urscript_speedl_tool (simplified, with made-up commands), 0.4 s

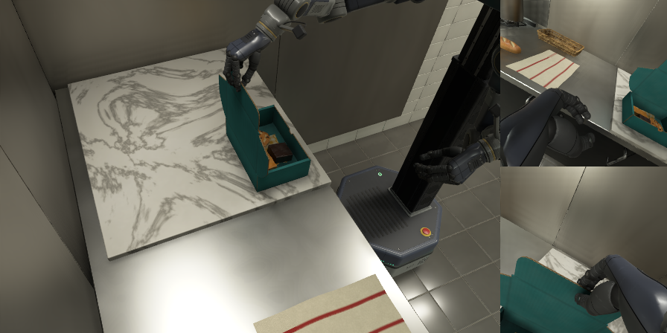R -12 698 845, -15 96 -25, -89 -24 -38, 0, tips 15 39 124, 25 53 126, 6 53 125, -9 40 61, -20 39 55. L 459 816 689, -69 56 46, 51 -9 86, 23, tips 15 -28 124, 24 -66 125, 6 -66 125, -10 -41 66, -22 -39 60. Base. Camera 986, 2 77 63, 100 -2 0

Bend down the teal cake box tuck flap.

right: speedl(in_tool([-0.001, -0.009, -0.001, -0.26, -0.01, -0.04]), a=5)
right: rq_move(255)
right: set_thumb([0.000, 0.000, 0.000])
right: set_index([0.000, 0.000, 0.000])
right: set_middle([0.000, 0.000, 0.000])
right: set_ring([0.000, 0.002, -0.009])
right: set_little([-0.002, -0.001, -0.005])
left: speedl(in_tool([0.000, 0.000, 0.000, 0.00, 0.00, 0.00]), a=5)
left: rq_move(194)
left: set_thumb([0.000, 0.000, 0.000])
left: set_index([0.000, 0.000, 0.000])
left: set_middle([0.000, 0.000, 0.000])
left: set_ring([0.000, 0.000, 0.000])
left: set_little([0.000, 0.000, 0.000])
set_base([0.000, 0.000, 0.000])
